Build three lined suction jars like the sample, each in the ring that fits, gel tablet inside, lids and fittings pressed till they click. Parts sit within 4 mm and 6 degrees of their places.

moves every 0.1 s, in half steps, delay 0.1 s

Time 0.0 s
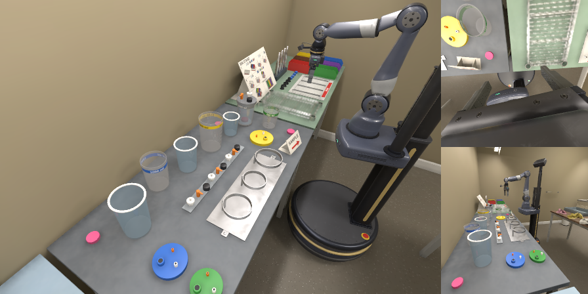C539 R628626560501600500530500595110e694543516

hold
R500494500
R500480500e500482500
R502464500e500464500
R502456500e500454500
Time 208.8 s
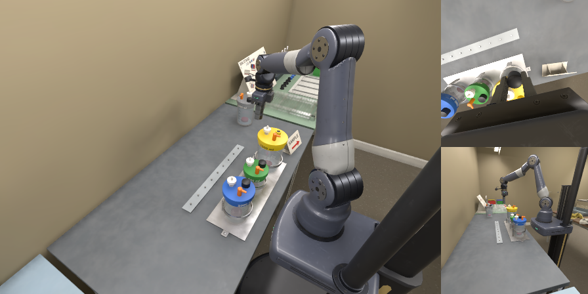C539 R551634473500600501550500586030e576541402

R565480454
R576494446
R567508453
R549522466
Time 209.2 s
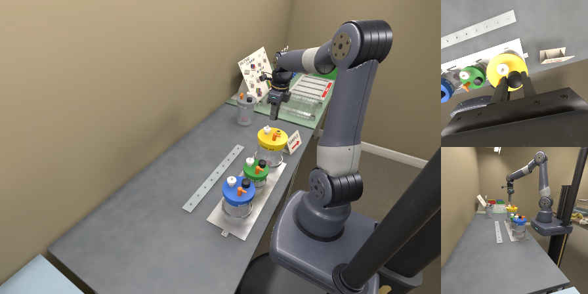C539 R565630463500600500550500586030e583536390

R525540482
R509548495
R502542500
R500528500
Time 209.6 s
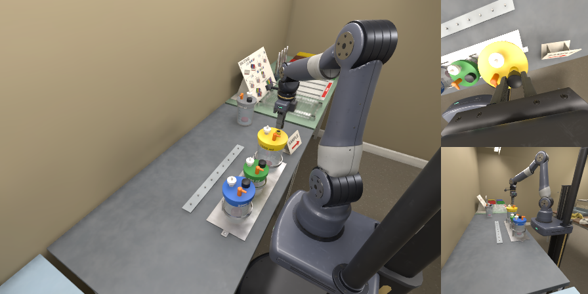C539 R570639459501600500550500586030e584535389

R500512498
hold
R500500500
hold
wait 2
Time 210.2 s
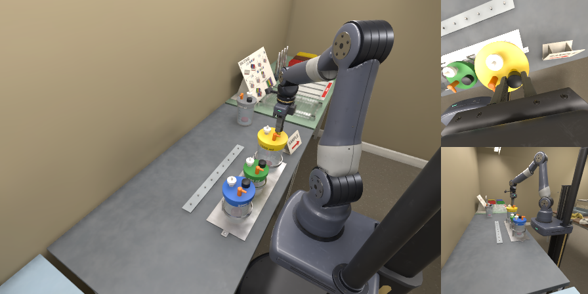C539 R570642459501600500550500586030e584536391

hold
R498500500
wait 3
R502502500
hold
R500502500
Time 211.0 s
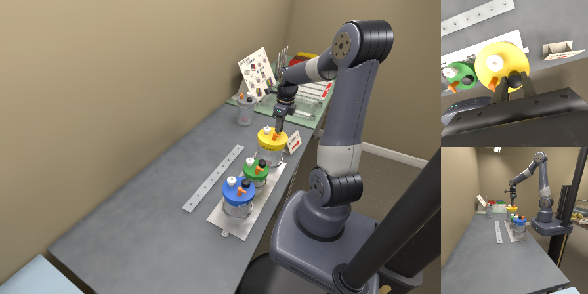C539 R569642459501600500550500586030e584536391

hold
hold
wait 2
R500500498498500500500
R500504498
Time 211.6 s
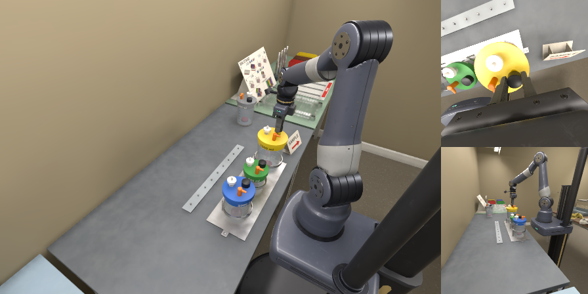C539 R569642459501600500550500586030e584536391

R500508498
R500510498
R500510500
R500510500
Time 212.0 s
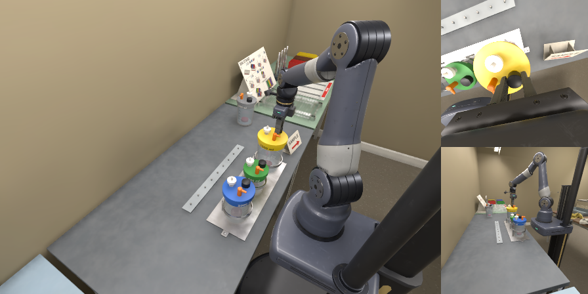C539 R569644459501600499550501586030e583536392

R500512500
R500512500
R500510500
R500510500
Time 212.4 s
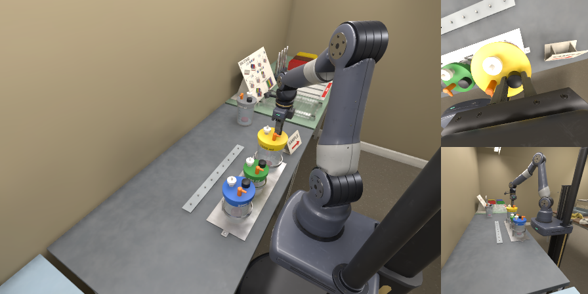C539 R569646459501600499550501586030e583537394

R500514500
R500518500
R500520500
R500522500
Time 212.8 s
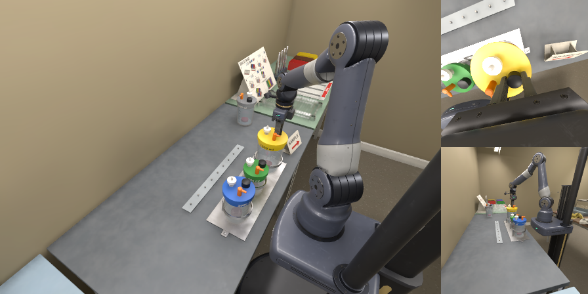C539 R569647459500600500550500586030e583537394

R500500502
hold
R500500500
hold
hold
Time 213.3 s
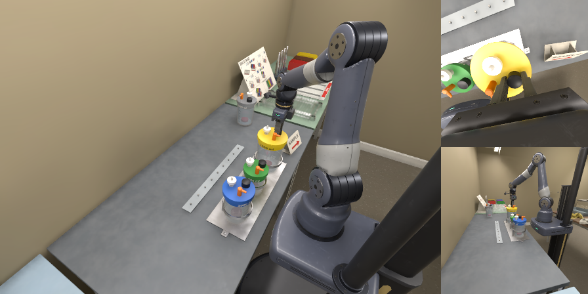C539 R569647460501600499550500586030e583537394

hold
R500500498498500500510
hold
hold
hold
